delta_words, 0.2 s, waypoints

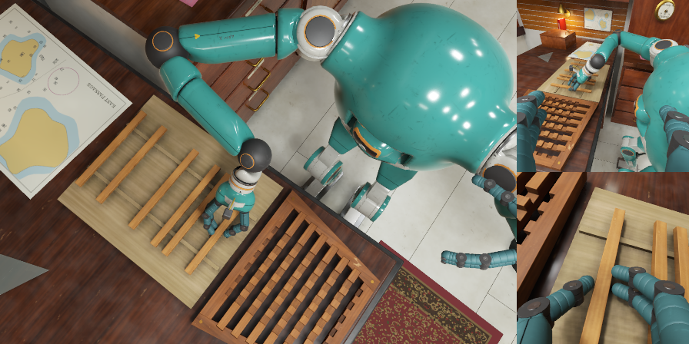R -87 1022 176, -35 77 -54, -92 -17 36, 19, tips 0 -19 145, 12 18 147, -12 18 147. L 354 709 140, -82 38 44, 46 -3 89, 126, tips 0 75 145, 12 -74 147, -12 -74 147. Base. Camera 1836, 0 95 30, 100 0 0

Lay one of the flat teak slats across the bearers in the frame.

R down 1 open 1t500500500i500500500m500500500 L right 0 B500500500
